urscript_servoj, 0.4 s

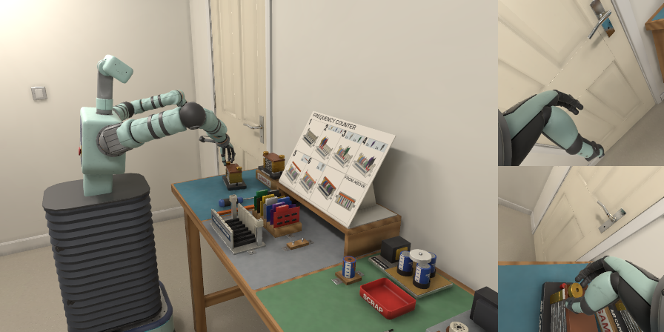R joints 110 64 -106 108 -112 38 -150, 543 -123 96, 0 0 -100, 79 61 0, 30, tips 13 18 105, 18 61 105, 4 60 105. L joints 47 81 -23 97 95 -81 49, 562 416 147, 0 0 -100, -100 0 0, 66, tips 13 0 104, 18 -78 105, 3 -79 106. Torso joints 212. Base. Camera -41 -1680 658, 38 86 -33, 91 -41 -2
servoj([1.9228, 1.1239, -1.8535, 1.8889, -1.9513, 0.6638, -2.6183]) # right
rq_move(161) # right
set_thumb([0.013, 0.018, 0.105]) # right
set_index([0.018, 0.061, 0.105]) # right
set_middle([0.004, 0.060, 0.105]) # right
servoj([0.8219, 1.4215, -0.4060, 1.6875, 1.6627, -1.4171, 0.8509]) # left
rq_move(47) # left
set_thumb([0.013, 0.000, 0.104]) # left
set_index([0.018, -0.078, 0.105]) # left
set_middle([0.003, -0.079, 0.106]) # left
set_torso([0.212])
set_base([0.000, 0.000, 0.0000])

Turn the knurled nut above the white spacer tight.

servoj([1.9209, 1.1235, -1.8536, 1.8862, -1.9493, 0.6632, -2.6191]) # right
rq_move(195) # right
set_thumb([0.013, 0.024, 0.105]) # right
set_index([0.017, 0.056, 0.105]) # right
set_middle([0.004, 0.055, 0.105]) # right
set_middle([0.003, -0.078, 0.106]) # left
set_base([0.000, 0.000, 0.0001])
